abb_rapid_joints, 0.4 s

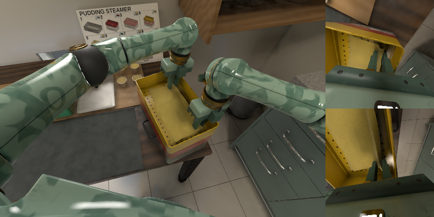R joints 74 26 -79 108 113 -112 80, 402 -53 916, -9 10 -99, 59 -80 -14, 14. L joints 83 5 -79 56 113 -120 127, 563 65 916, -8 11 -99, 59 -79 -14, 14. Torso joints 328. Base. Head 12 55. Camera 141 15 1353, 56 12 -82, 21 -98 0
T_ROB_R: MoveAbsJ [74.3,25.8,-79.0,108.1,113.1,-112.0,79.7], vmax, fine, tool0;
T_ROB_R: g_MoveTo 14.3;
T_ROB_L: MoveAbsJ [82.7,5.4,-79.1,55.8,113.2,-120.2,127.0], vmax, fine, tool0;
T_ROB_L: g_MoveTo 14.4;
Set_torso [328.1];
Set_base [0.0,0.0,0.0];
Set_head [12.1,54.9];

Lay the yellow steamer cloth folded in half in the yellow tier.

T_ROB_R: MoveAbsJ [76.9,25.2,-81.2,108.9,113.3,-114.1,82.9], vmax, fine, tool0;
T_ROB_L: MoveAbsJ [82.3,7.7,-77.7,60.1,111.2,-117.0,126.7], vmax, fine, tool0;
Set_base [0.1,-0.2,0.0];
Set_head [12.3,54.9];
